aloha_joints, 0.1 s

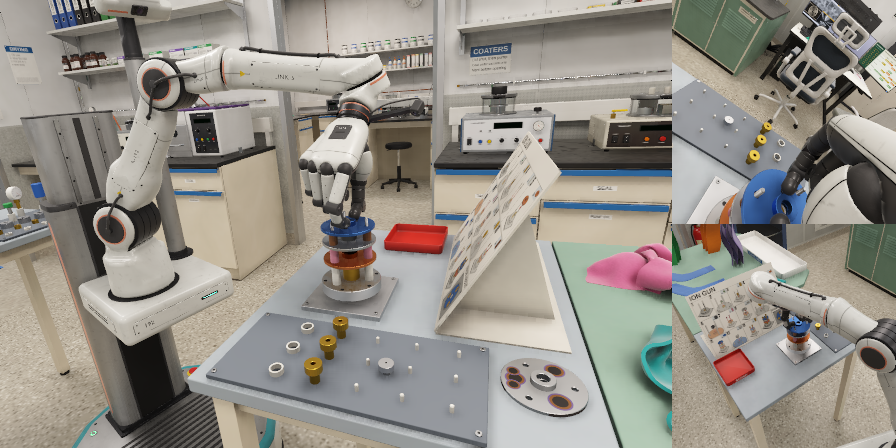R joints -32 25 74 -77 117 68, 622 174 139, -1 -6 -100, 26 -96 6, 13, tips 23 41 155, 25 86 158, 9 64 88, -15 61 79, -31 59 72. Torso joints 378. Base. Camera 1050 -327 373, -64 70 -33, 75 65 -7
[-0.551, 0.435, 1.285, -1.348, 2.037, 1.185, 0.10, 0.023, 0.041, 0.155, 0.025, 0.086, 0.158, 0.009, 0.064, 0.088, -0.015, 0.061, 0.079, -0.031, 0.059, 0.072, 0.378, 0.000, 0.000, 0.000]

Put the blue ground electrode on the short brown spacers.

[-0.551, 0.436, 1.287, -1.346, 2.035, 1.187, 0.13, 0.023, 0.038, 0.155, 0.024, 0.089, 0.158, 0.009, 0.064, 0.088, -0.015, 0.062, 0.079, -0.031, 0.059, 0.072, 0.378, 0.000, 0.000, 0.000]
